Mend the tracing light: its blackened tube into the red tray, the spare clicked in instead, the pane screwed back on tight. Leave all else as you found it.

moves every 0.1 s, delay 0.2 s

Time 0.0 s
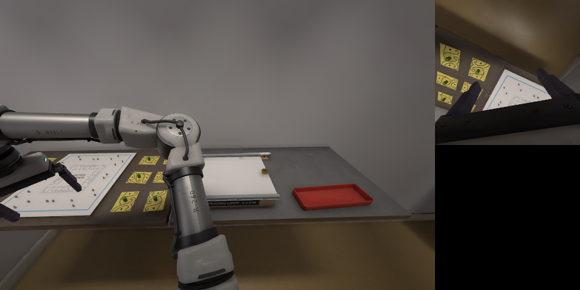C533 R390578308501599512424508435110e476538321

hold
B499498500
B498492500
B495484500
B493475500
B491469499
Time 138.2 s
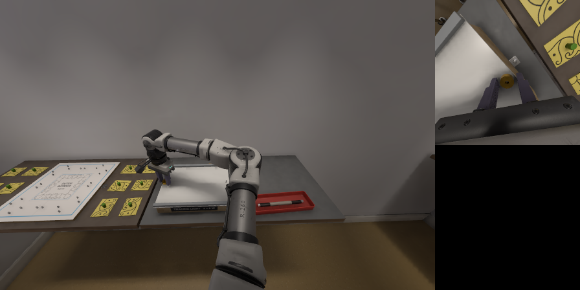C533 R437626369500600500402500522035e519566331

R500500500501437500500
R500500500500437501500e503508500
R500500500500437500500
R500500500500437500500
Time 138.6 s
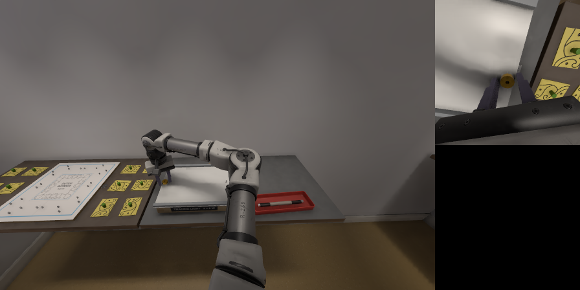C533 R437626369500600500422500437035e519569331

R500500500500436500500
R500500500500436500500
R500500500500437500500
R500500499500437500500
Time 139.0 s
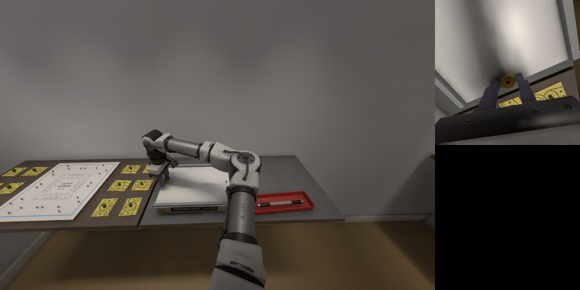C533 R437626369500600500512500401035e519570331

R500500500500437500500
R500500500500437501500
R500500500500437501500
R500500500500436500500
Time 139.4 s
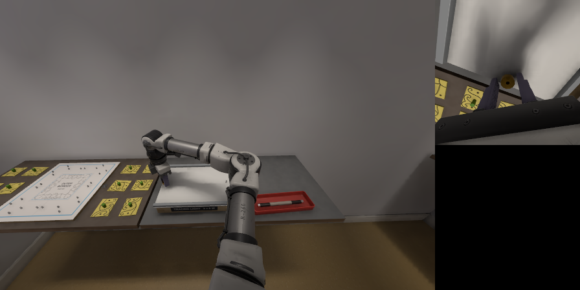C533 R437626369500600500579500438035e519572331

R500500500501436500500
R500500500500437500500e501507500
R500500500500437500500
R500501500500441500465
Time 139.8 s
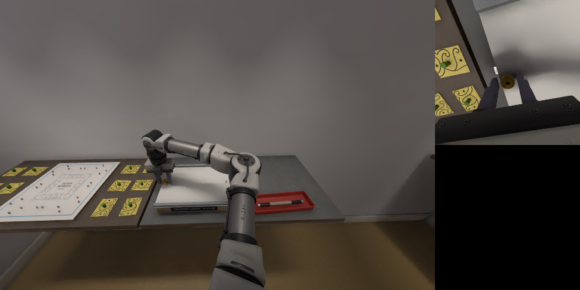C533 R437627369500600500594500534035e519573331

R500500500500461500500
hold
hold
hold
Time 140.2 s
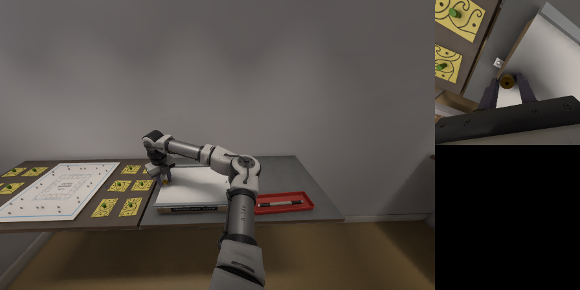C533 R437627369500600500569500572028e519574331

R500500501
R500500501501504500500
R500500501501525500500
R500500501500548500500
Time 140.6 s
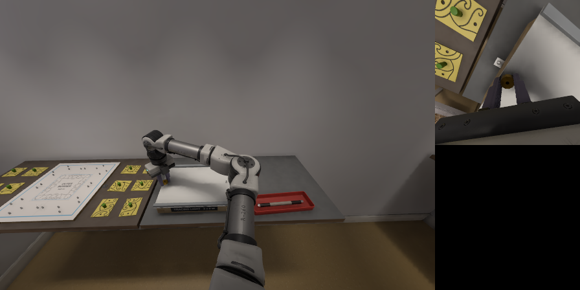C533 R437627369500600500571500571024e519574332

R500500501500560500500
R500500500500563500500
R500500500500564500500
R500500500500564500500
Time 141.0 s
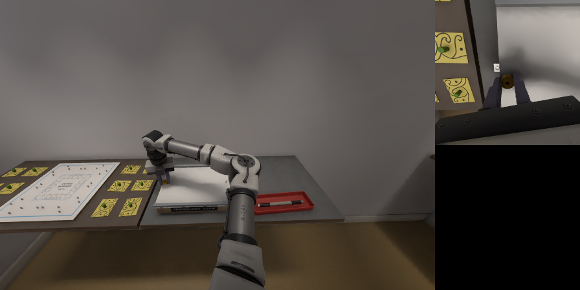C533 R437627369500600500600500491023e519573331

R500500500500563500500
R500500500499563500500e499499500
R500500501499563500500
R500500501500563500500
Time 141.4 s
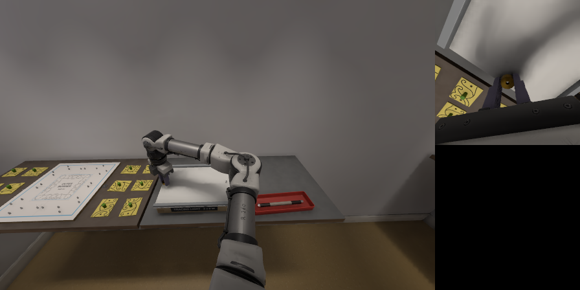C533 R437627369500600500564500423023e519571331

R499500501500564500500
R499500501500564500500e500500500
R499500501500563500500
R499500501500563500500
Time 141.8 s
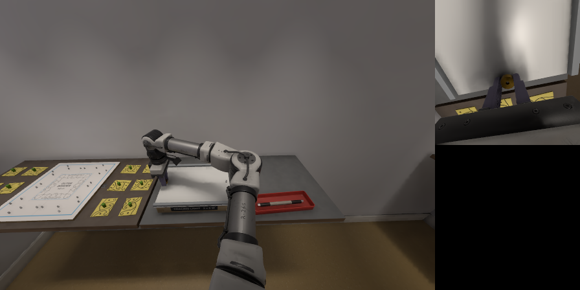C533 R437626369500600500480500402023e519570331

R500500501500564500500
R500500501500564500500
R499500501500563500500
R499500501500563500500
